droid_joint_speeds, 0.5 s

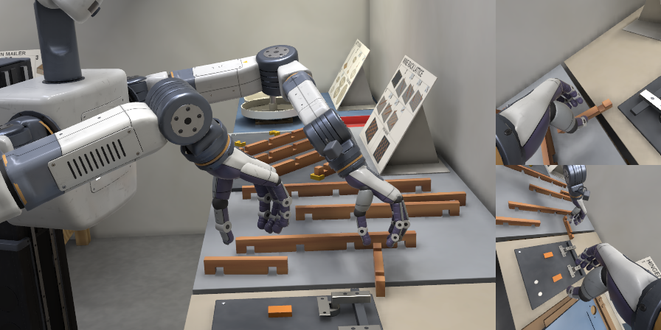R joints 100 69 -81 107 -71 70 164, 502 -261 224, 0 0 -100, 57 82 0, 50, tips 15 14 125, 21 79 126, 4 79 125, -12 80 122, -27 82 109. L joints 99 27 -108 91 64 -56 87, 647 55 81, -1 -23 -97, -99 -12 4, 27, tips 15 -25 125, 21 -67 125, 4 -68 125, -13 -68 122, -27 -70 109. Torso joints 650. Base. Camera 806 -1104 598, -32 90 -30, 95 31 -6

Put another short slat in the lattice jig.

[0.00, 0.00, 0.00, 0.00, 0.00, 0.00, 0.00, 0.48, 0.000, 0.000, 0.000, 0.000, 0.000, 0.000, 0.000, 0.000, 0.000, 0.000, 0.000, 0.000, 0.000, 0.000, 0.000, -0.04, -0.01, -0.01, -0.01, -0.05, 0.02, 0.02, 0.72, 0.000, 0.000, 0.000, 0.000, 0.000, 0.000, 0.000, 0.000, 0.000, 0.000, 0.000, 0.000, 0.000, 0.000, 0.000, 0.000, 0.000, 0.000, 0.000]
